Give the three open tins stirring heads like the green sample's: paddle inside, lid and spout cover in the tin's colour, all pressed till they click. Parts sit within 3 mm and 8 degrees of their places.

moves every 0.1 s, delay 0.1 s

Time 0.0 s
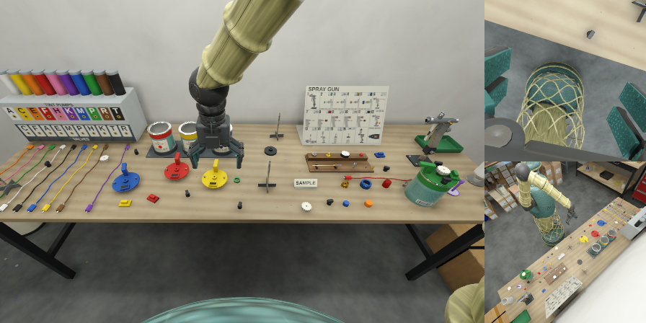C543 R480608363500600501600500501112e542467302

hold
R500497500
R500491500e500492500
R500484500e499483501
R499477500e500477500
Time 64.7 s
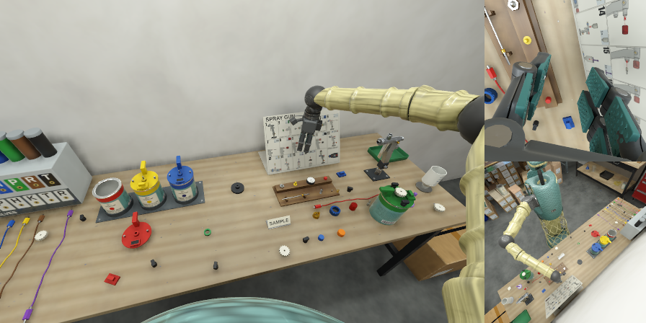C543 R572654442500600500527500596044e626559341

R557499515501481499500e513509492
R559499510501481499500e516509489
R556500505500482500500e516508488
R549501499500484500500e516507489
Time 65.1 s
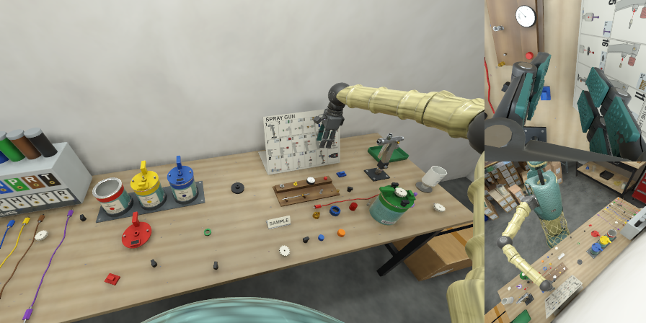C543 R600654448499600500496500600044e634564337

R543502495501486499500e517505487
R542510492501487499500e517506486
R543522491500487500500e515514488
R537537492500491500500e510519493
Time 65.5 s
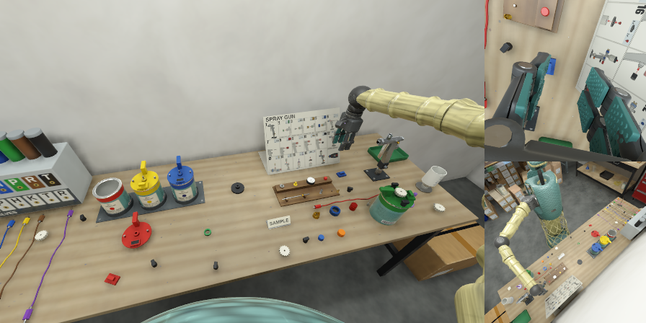C543 R617657446500600500478500597044e639567333

R528549494500496499500e505525497
R516551496500498499500
R508548497
R502537499
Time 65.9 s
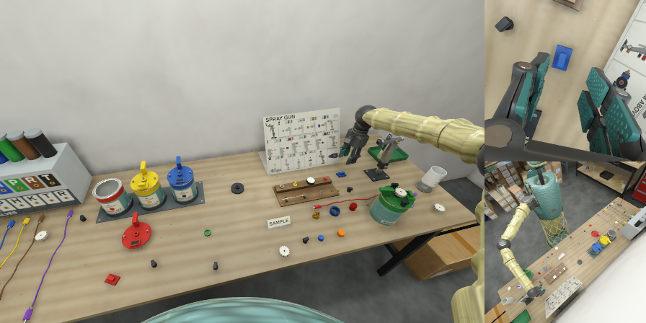C543 R628680444500600499471501596044e641579332

R501525500
R500513499
hold
hold
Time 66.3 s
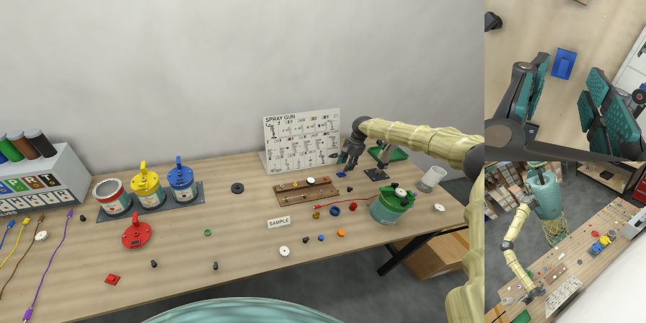C543 R629688443500600500471500596044e639583333

hold
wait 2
R499499500
hold
hold
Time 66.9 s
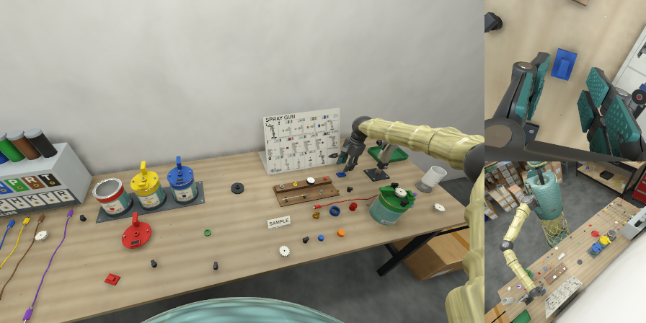C543 R629687444500600500471500596044e639583333

R499508498500500500481
R498518496e500511499
R498523496500501500500e499515500
R498521498
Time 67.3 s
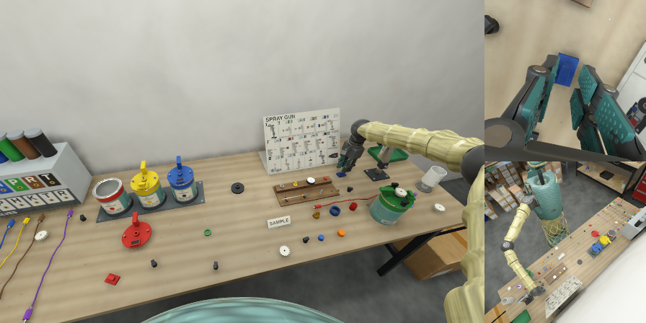C543 R628692443500600500471500596025e639584333

R498516499
R498512499
hold
hold
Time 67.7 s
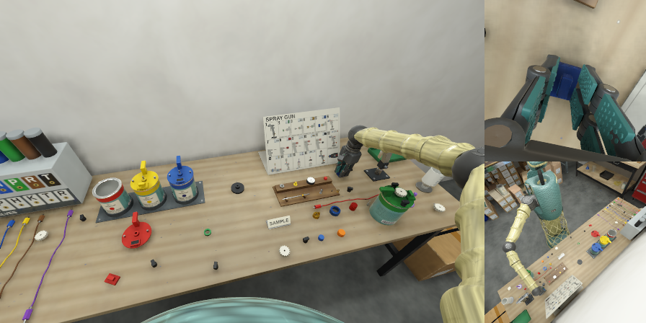C543 R628699442500600500472500596025e638589334

R501500500
R500500500500500500475
hold
hold
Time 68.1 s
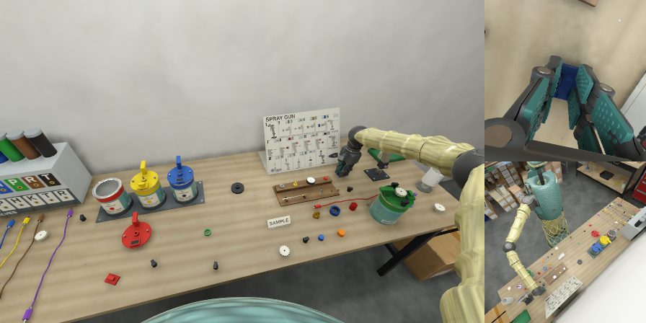C543 R628699442500600500472500596011e638589334

hold
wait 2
R500486499
R500471500
R499455500e510476492
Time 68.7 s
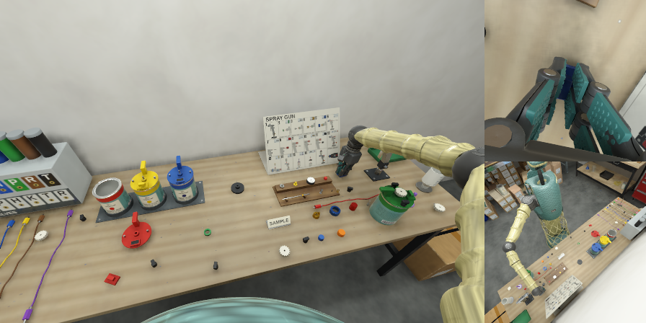C543 R628697442500600500472500596011e638588334

R498445499e512474490
R499438500e512472488
R497437500
R486444497500501500500
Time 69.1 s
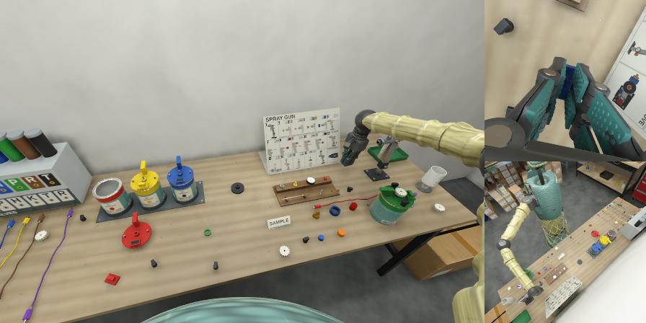C543 R628675442500600501472500596011e643576330

R472452494
R456466491e500481498
R444478489e496486502
R438490487e493489505
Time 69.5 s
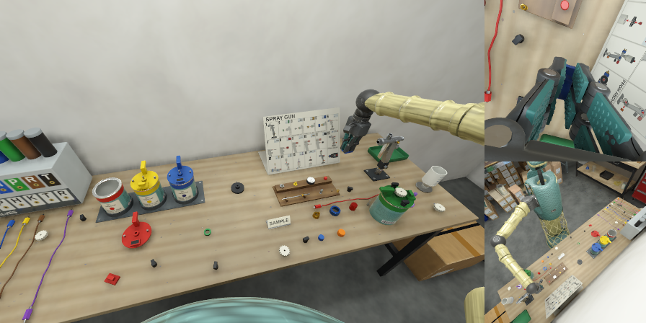C543 R617655440500600501473499596011e645565327

R438495487499501500500e490492508
R438498487e487493511
R437500487e485494512
R436500487500500501500e482494515
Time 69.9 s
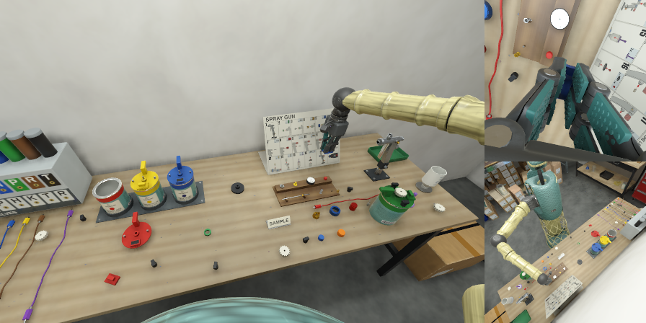C543 R591652434501600500474500596011e641561330

R437499487e481494515
R438498487e479494516
R437499486500501500500e476496518
R438500487e474496518
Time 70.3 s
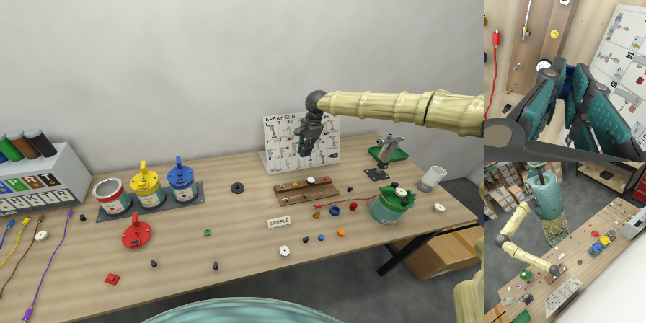C543 R564652429500600501474499597011e633558337

R437500487e471496519
R437499487e469495519
R437499487500501501500e467495519
R438499487e465497519
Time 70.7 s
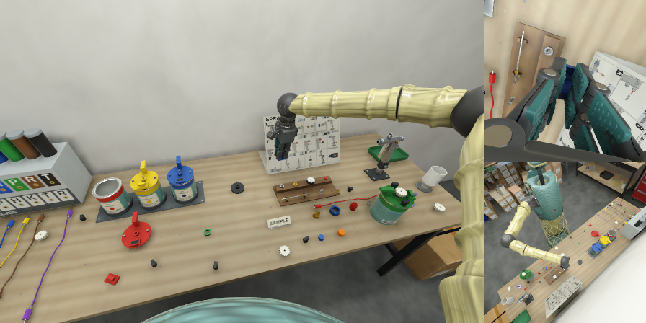C543 R537652423501600501475500597011e620556345

R438499487e463500519
R439500487e461499518
R438500486e459498517
R438499486500501500500e457499516
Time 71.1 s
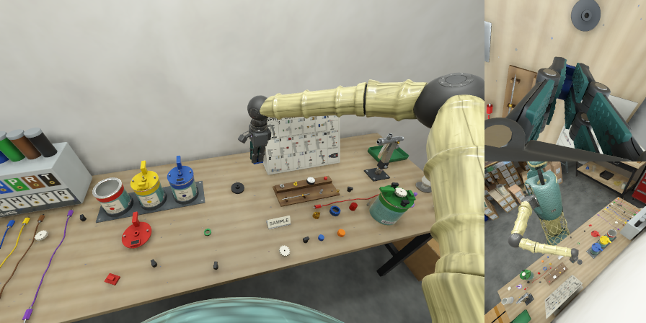C543 R510652417500600501476500597011e604555353

R438499487e455500515
R438500487e455501513
R438501487500500501500e453503512
R439501487e452503510
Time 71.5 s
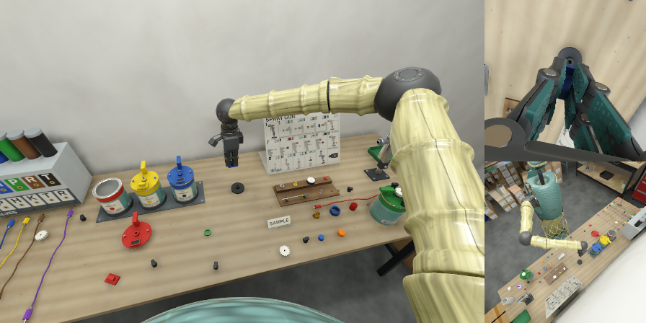C543 R483652412501600500477500597011e584555360

R439500487500501501500e451503508
R438501487e449504506
R439503487e449505504
R442505487e449509503
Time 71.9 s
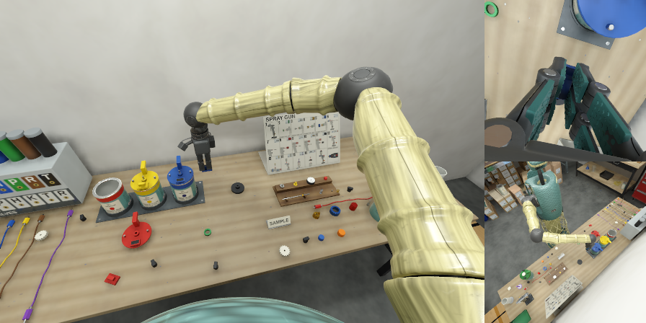C543 R457653406500600500477500597011e562556363

R448506489e454510501
R461509491e465511500
R476509495
R490506498
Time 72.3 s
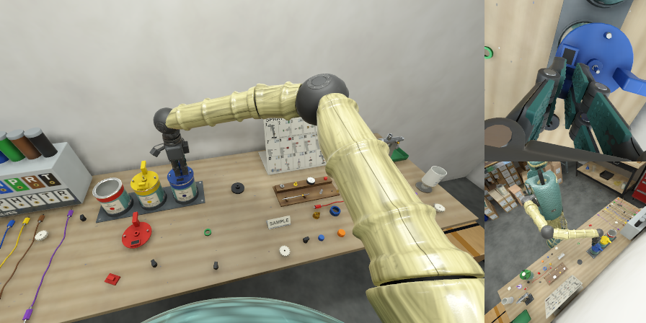C543 R434656401500600500477500597011e541561364

R497502499
R500500499
hold
hold
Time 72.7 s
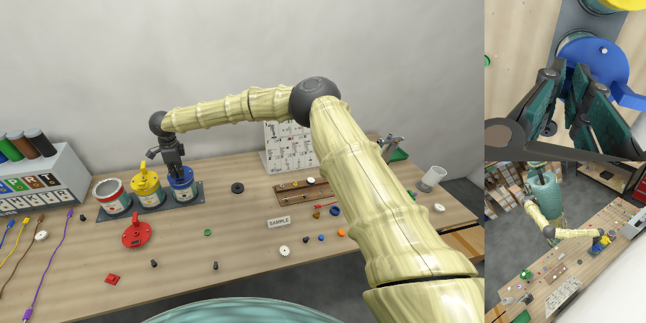C543 R432657400500600500477500597011e540561364

hold
R501500500
hold
hold
R500500500
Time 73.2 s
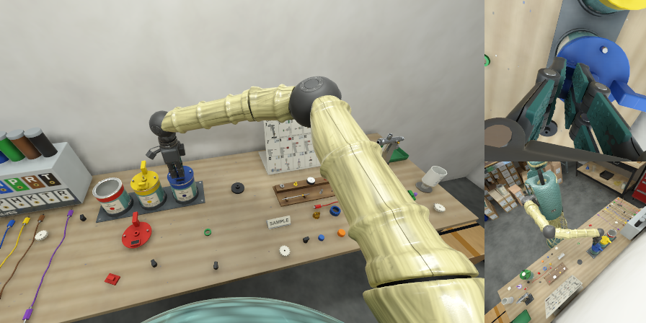C543 R432657401500600500477500597011e540561364

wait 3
R500501498
R500502498
R500504499
R500505499
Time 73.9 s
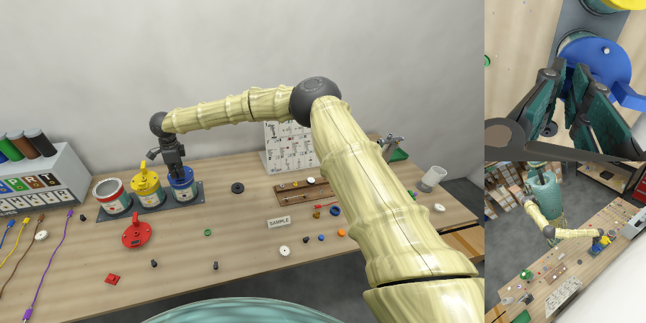C543 R432658400500600500477500597011e540562364

R500505499
R500505500
R500505500
R499505500
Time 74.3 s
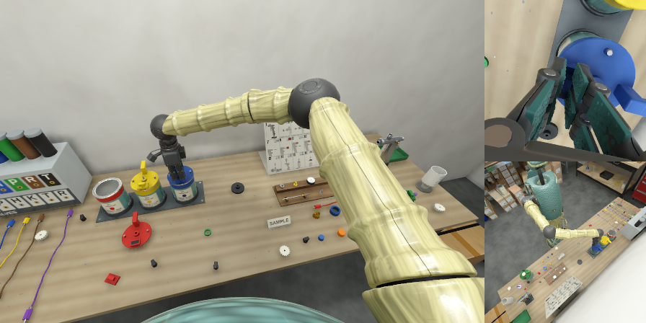C543 R432660400500600500477500597011e540562364

R499505500
R500506500
R500507500
R500510500
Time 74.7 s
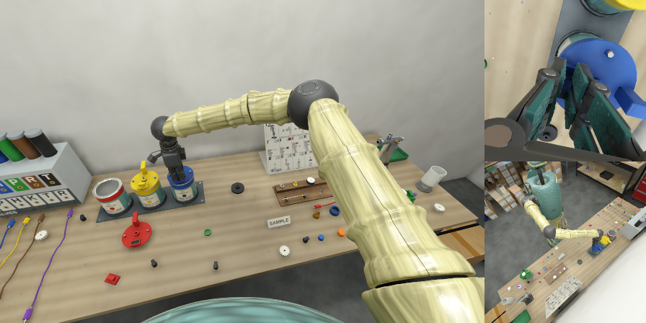C543 R432662400499600500477499597011e539563364

R500512500500500499500e497509501
R500515500
R500517500
R500519500
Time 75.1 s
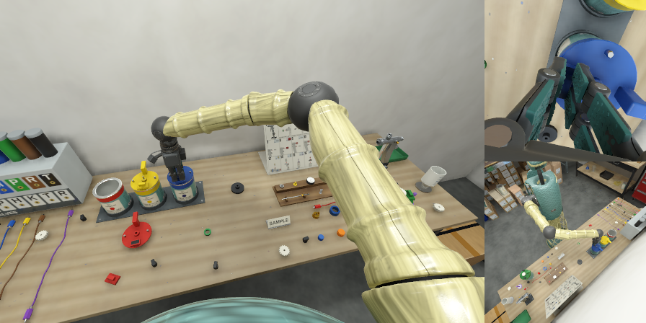C543 R432662401498600500477499597011e540564365

R500521500
R500523500
R500500501500500501500
R500500501499500501500
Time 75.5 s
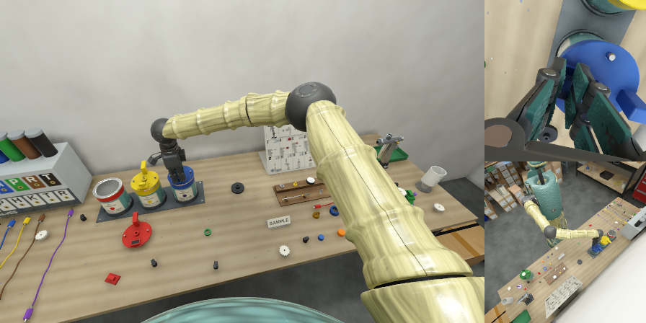C543 R432663401500600501477499597011e538565365

hold
hold
hold
hold
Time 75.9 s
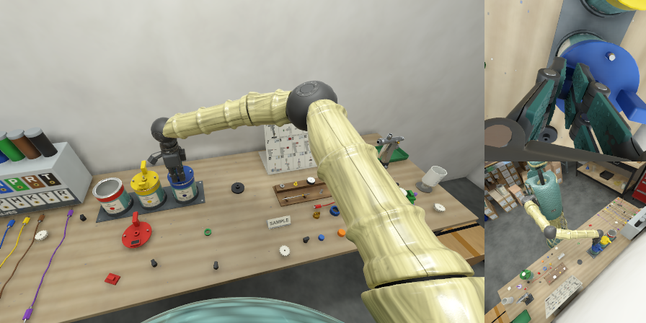C543 R432663400500600500477500597011e539564364

R501500500500500500510
hold
hold
hold
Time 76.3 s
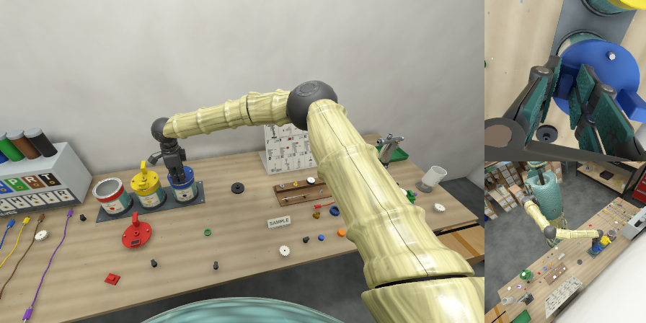C543 R432663400500600500477500597021e539564364

hold
hold
R501488500
R504475500500501500515e508486499
R517469501500502500500e521481499
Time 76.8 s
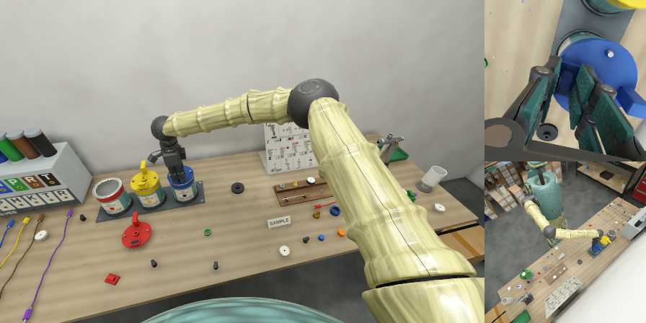C543 R432660400500600500478500597021e540562363

R533471502500503499500e533480499
R549477505500504500500e547480498
R558486505500504500500e554485497
R564491505499505500500e557488495
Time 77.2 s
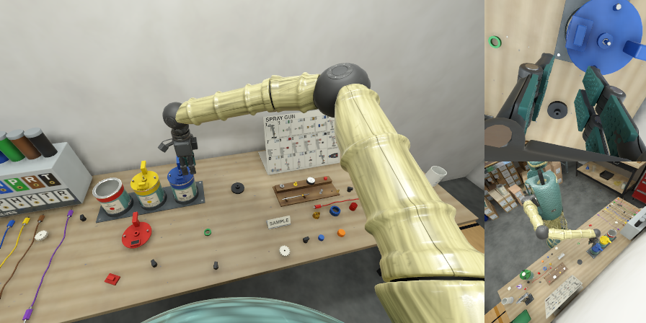C543 R448649401500600501483499598036e553554363

R564495504499505500500e557490492
R564498505500505499500e555493490
R564499505500506499500e553495488
R564499505499506500500e553497486
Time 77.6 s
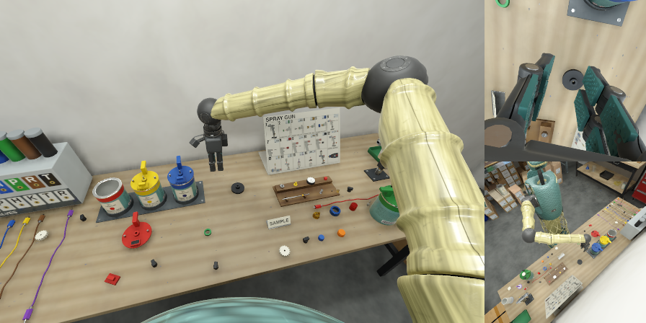C543 R476647404500600501490499599036e578550360

R564500505499506500500e551497484
R564500505500506499500e549497482
R563500504500506499500e548498480
R563500504499506499500e547500478
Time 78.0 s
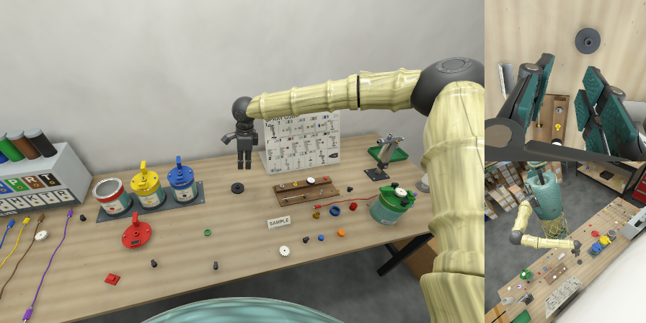C543 R504647406500600501499499600036e601548353

R564500505499506499500e545501477
R563500505500507500500e544501475
R563499505500507500500e542501474
R563500504500506499500e539504474
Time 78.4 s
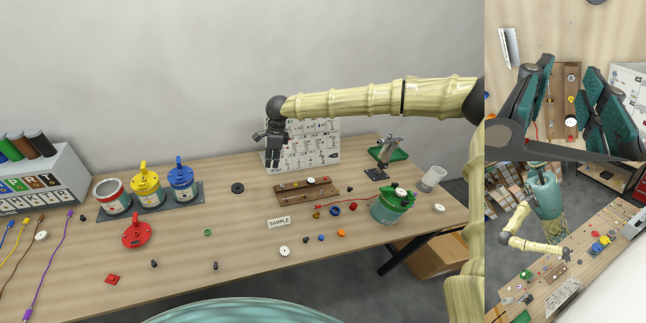C543 R535647408499600500510500599036e625549340

R563499505500506499500e537504473
R563500505500507499500e534504473
R563499505500507499500e532505473
R563499505500506500500e531506472
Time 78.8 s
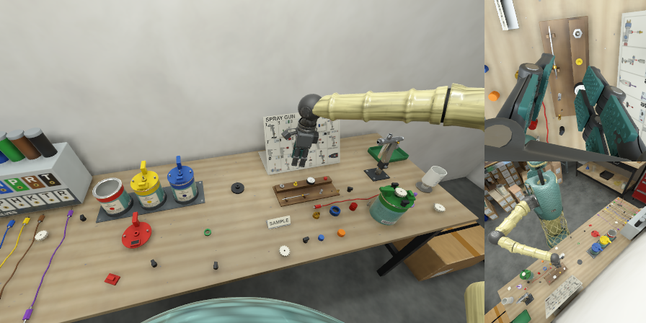C543 R563647410500600500520500598036e641551327

R563500505500506500500e528506473
R563502504500506499500e525505474
R562504505500506499500e522506476
R561508505500506499500e520509478
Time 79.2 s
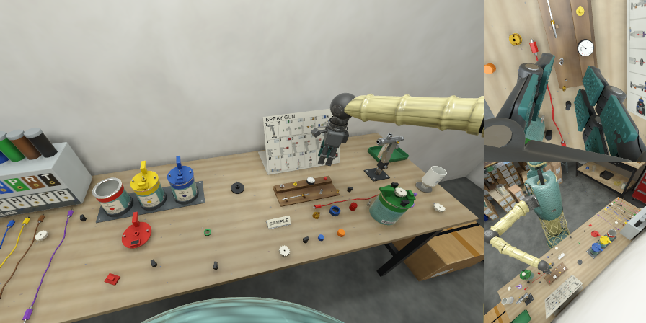C543 R590648413500600500529500596036e653553316

R561513505500506499500e517512482
R558521504500506499500e514514485
R553530504500506500500e511517489
R546541503500505500500e507519495
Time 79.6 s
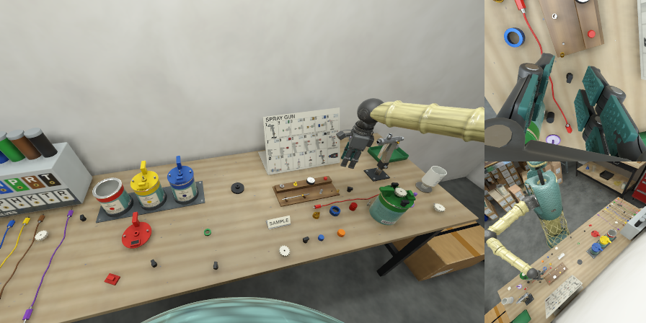C543 R613655414500600500536500593036e658558310

R537547503500504499500e502521502
R526553502500504499500
R514552501501504499500
R506541501501503499500
